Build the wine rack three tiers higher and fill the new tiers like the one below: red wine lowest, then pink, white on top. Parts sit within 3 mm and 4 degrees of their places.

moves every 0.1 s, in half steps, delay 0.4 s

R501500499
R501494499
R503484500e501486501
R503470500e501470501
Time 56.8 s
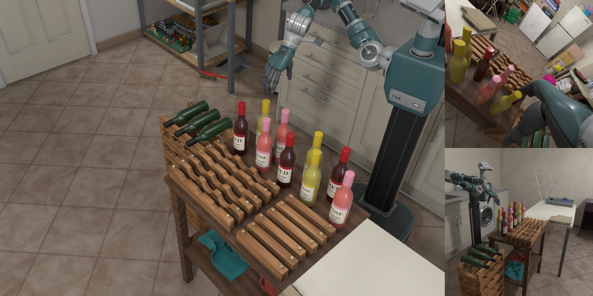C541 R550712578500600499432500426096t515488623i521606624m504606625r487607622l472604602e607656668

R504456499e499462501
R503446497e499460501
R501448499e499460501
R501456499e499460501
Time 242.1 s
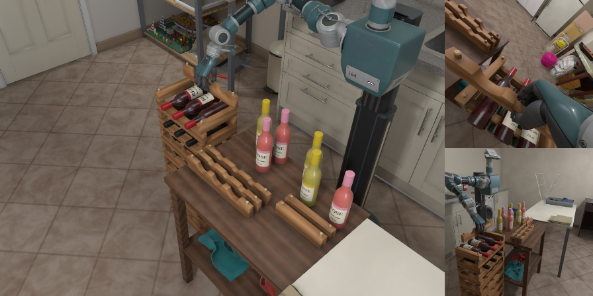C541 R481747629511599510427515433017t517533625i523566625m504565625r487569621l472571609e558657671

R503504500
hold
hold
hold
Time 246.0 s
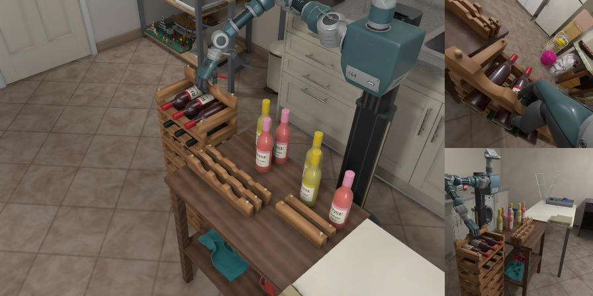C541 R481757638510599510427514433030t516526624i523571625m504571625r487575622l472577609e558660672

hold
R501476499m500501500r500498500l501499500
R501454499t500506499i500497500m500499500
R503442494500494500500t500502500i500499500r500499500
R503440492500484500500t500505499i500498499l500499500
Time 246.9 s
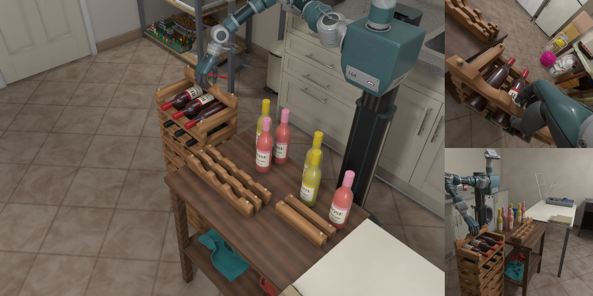C541 R481749638510599510428514432029t515526624i521569625m504570625r487570621l473573609e561658673

R508474458500462500500
R513482456501462499500
R513488453501460499500
R513494450501460499500
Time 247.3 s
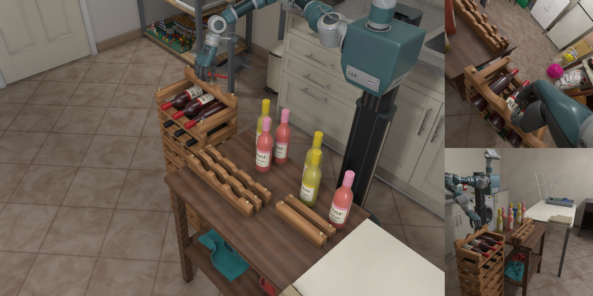C541 R482738634508599513444515418026t515528624i521568626m504569625r487570621l472572609e562658673

R513498450501462499500
R515502450500462500500
R517504449500462500500
R515506448500462500500
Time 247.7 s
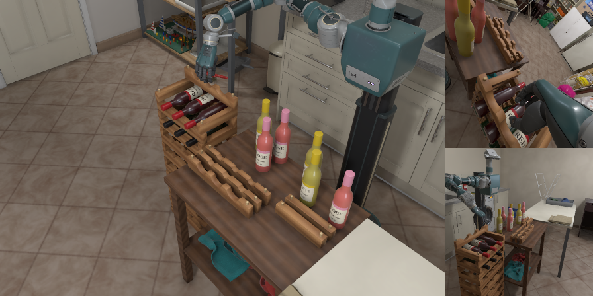C541 R484734625504599515471515406030t515524624i521569625m504570626r487570621l472572609e558660672

R517510446501462499500
R517512446503462500500
R515512448501460501500
R515510448500460500500
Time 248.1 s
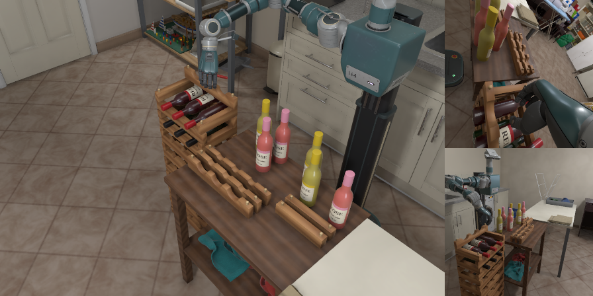C541 R486734614499599516499516401030t515524624i521569625m504570626r487570621l472572609e552662669

R517510446500462500500
R517510446500462500500
R517510449501462501500
R517510449501462501500
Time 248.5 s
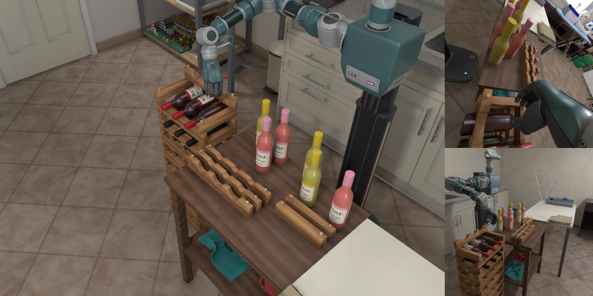C541 R489737603494598516528517406030t515524624i521569625m504570626r487570621l472572609e545666664

R518512448500462500500
R515512448500462500500
R515510448501460501500
R515510448501460501500
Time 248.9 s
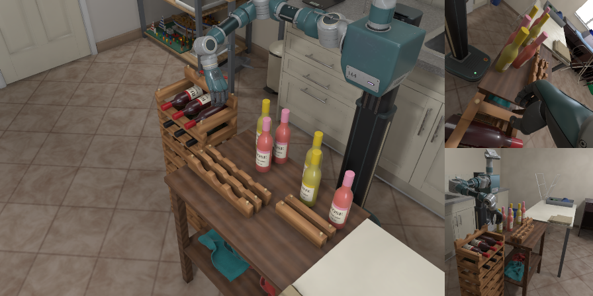C541 R492739591489598515554518418030t515524624i521569625m504570626r487570621l472572609e537669657

R518510448501462501500e467514453
R517510449500462500500e469510452
R517510449499462501500
R517512449500462503500
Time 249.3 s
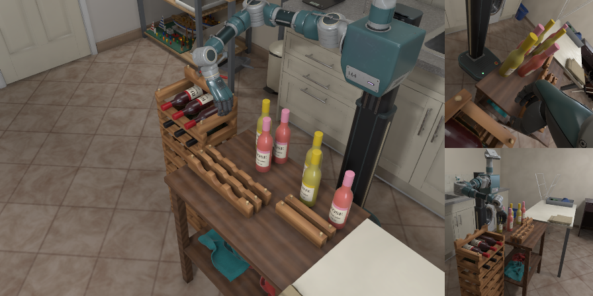C541 R494742580485598512575519437030t515524624i521569625m504570626r487570621l472572609e530673649

R517512449501462501500
R515512448501462501500
R515510448500462500500
R517510449499460501500
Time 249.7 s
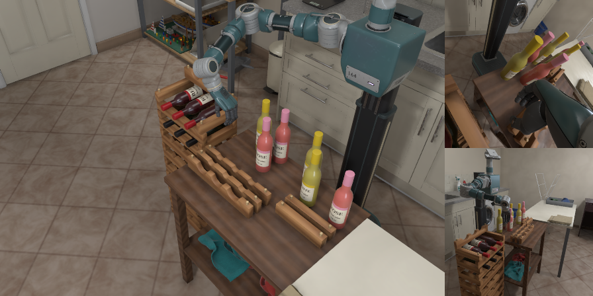C541 R497745568482598507590520461030t515524624i521569625m504570626r487570621l472572609e523676639

R517510449499460501500
R515512450501462501500e484508442
R515514450501462501500e486506441
R514514449500462503500
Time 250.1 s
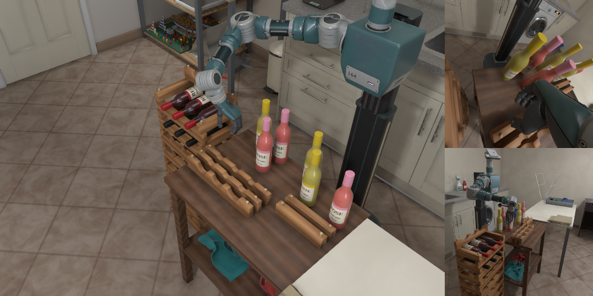C541 R500747557480598502597520489030t515524624i521569625m504570626r487570621l472572609e518680627

R517514449499462501500
R515516450499462501500
R514520452499462501500
R514524455499462501500
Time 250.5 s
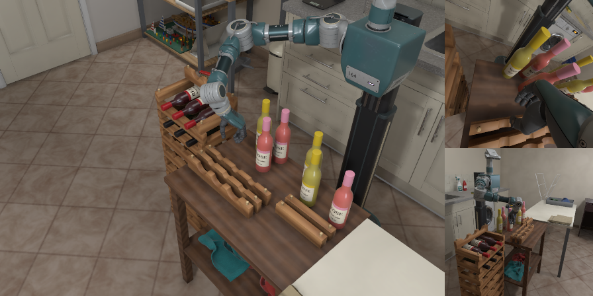C541 R503750546479598496596521517030t515524624i521569625m504570626r487570621l472572609e514682614

R514526458499464501500
R511530466500468503500
R508534477501478501500
R507534490500488500500
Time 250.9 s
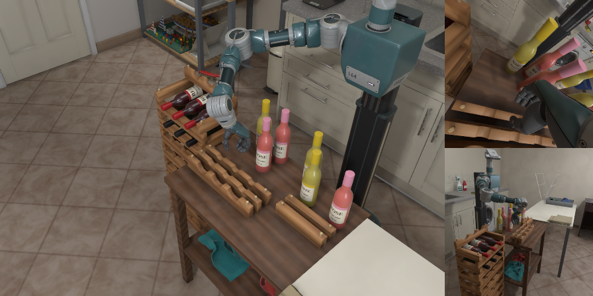C541 R505754534480597489587523544030t515524624i521569625m504570626r487570621l472572609e513685602

R503522497
hold
hold
hold
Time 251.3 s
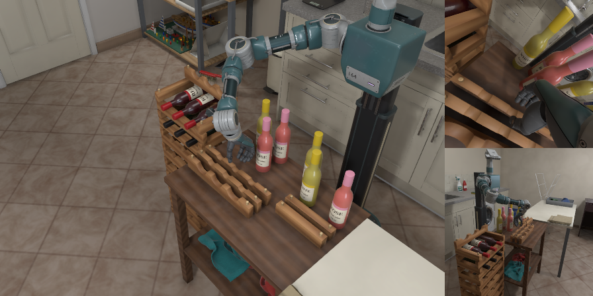C541 R507761527483597485574523563030t515524624i521569625m504570626r487570621l472572609e513688592

hold
hold
hold
R503498503
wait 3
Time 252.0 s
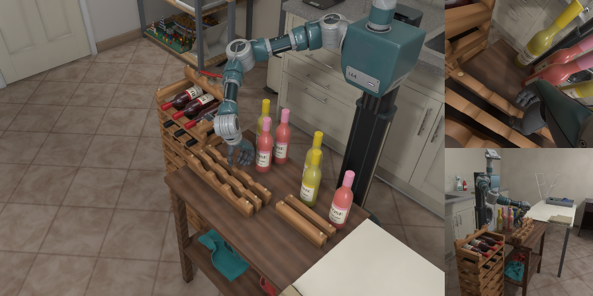C541 R507764526483597484573523564030t515524624i521569625m504570626r487570621l472572609e514690591

R504504501
R504508501e500498497
R503516503
R503522500
R504536501
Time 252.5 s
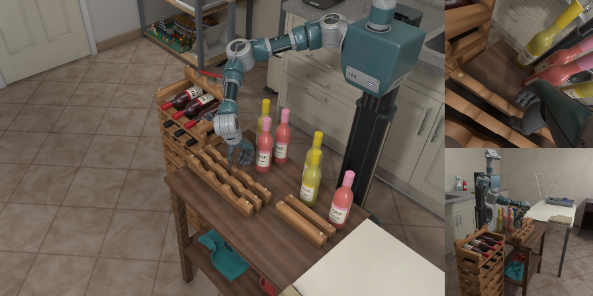C541 R507764527483597484573523564030t515524624i521569625m504570626r487570621l472572609e514690592

R503540500
R501536501
R503526500
R503516500
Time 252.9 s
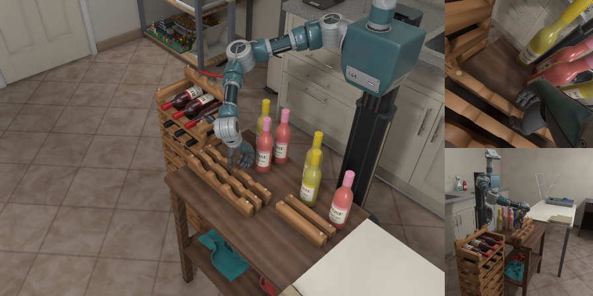C541 R508768527483597484573523564030t515524624i521569625m504570626r487570621l472572609e514690591

R503510500
R503504500
hold
hold
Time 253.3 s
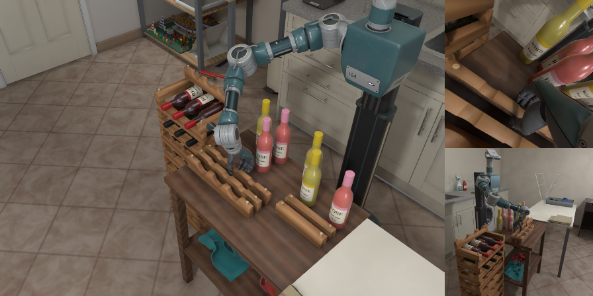C541 R508776527483597484573523564031t515524624i521569625m504570626r487570621l472572609e515694590

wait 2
Rt500508501i501495500m499495501
Rt502518497i501490497m500490496
Rt502521495i500490497m500490496
R503500500t502522493i499490497m501490496
Rt501522493i499490497m501491496
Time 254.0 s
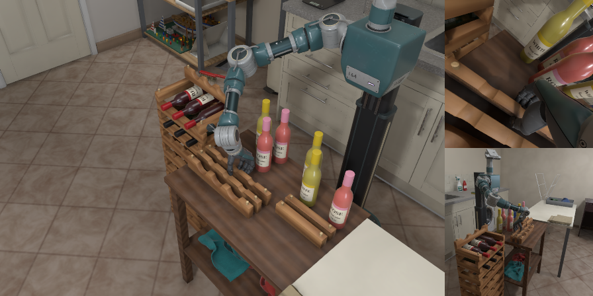C541 R508777527483597484573523564030t515524624i521569625m504570626r487570621l472572609e515695589

Rt501522492
hold
hold
hold
